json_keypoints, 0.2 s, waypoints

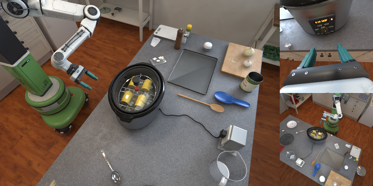R 721 -117 121, 79 0 -62, 0 -100 0, 70. Base. Camera 1213 -600 886, -20 54 -82, 95 32 -3
{"arm": {"points": [626.4, -117.3, 195.2, 720.9, -72.0, 121.5, 721.0, -161.8, 121.2]}, "base": [0.0, 0.0, 0.000]}

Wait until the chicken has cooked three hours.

{"done": true}
